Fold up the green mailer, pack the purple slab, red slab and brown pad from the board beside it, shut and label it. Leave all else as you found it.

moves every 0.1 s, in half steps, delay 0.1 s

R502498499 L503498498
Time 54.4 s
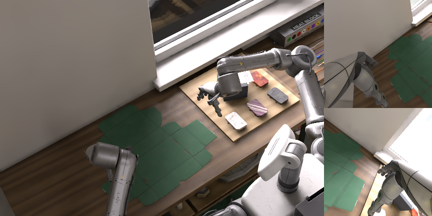C548 R520858575500600500445500584104t509490633i525612635m507613635r489613631e610821593 L421839493500600500555500416103t509510633i525388635m507387635r489387631e436837397

R503496501 L503496498
R504492500e500494500 L502490499e499492503
R504484500e500486500 L503482501e499484503
R503476498e498478501 L504474500e498476501
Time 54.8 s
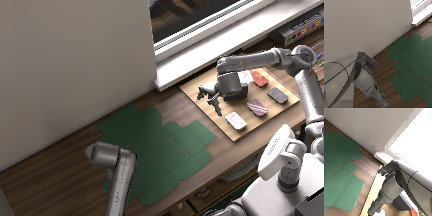C548 R520857575500600500445500584104t509490633i525612635m507613635r489613631e610819593 L421837493500600500555500416103t509510633i525388635m507387635r489387631e436835397

R502468499e498472501 L503468498e500470500
R502462499e498466501 L503462498e500464500
R503456501e498462501 L503456498e499458503
R503448501e498454501 L503446498e499450503
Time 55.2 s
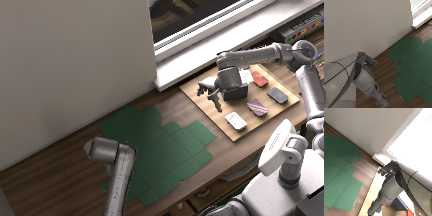C548 R520849575500600500445500584104t509490633i525612635m507613635r489613631e610811593 L421830493500600500555500416103t509510633i525388635m507387635r489387631e436827397

R503442498e497450499 L503442498e499444503
R503444498e497452499 L502444499e499448503
R502450499e498456501 L502450499e499452503
R503456501e498458501 L502454499e499456503
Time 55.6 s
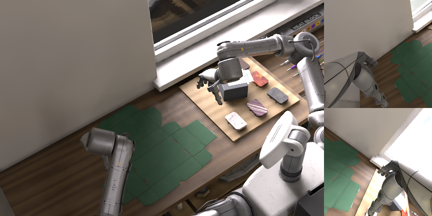C548 R520838575500600500445500584104t509490633i525612635m507613635r489613631e610801593 L421818493500600500555500416103t509510633i525388635m507387635r489387631e436816397

R503456501e500458500 L503456498e498456501
R503454498e500458500 L503454498e498456501
R503454498e497458499 L504454500e499456503
R503456498e498460501 L504456500e499458503
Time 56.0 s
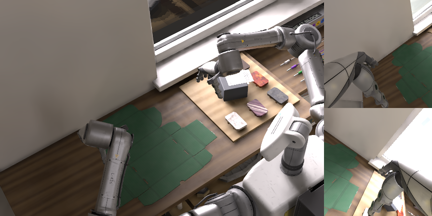C548 R520828575500600500445500584104t509490633i525612635m507613635r489613631e610792593 L421809493500600500555500416103t509510633i525388635m507387635r489387631e436807397

R503458501e498460501 L503458498e498460501
R503456501e498458501 L502454499e498456501
R502454499e498456501 L503452498e499454503
R503452498e497456499 L503450498e499452503
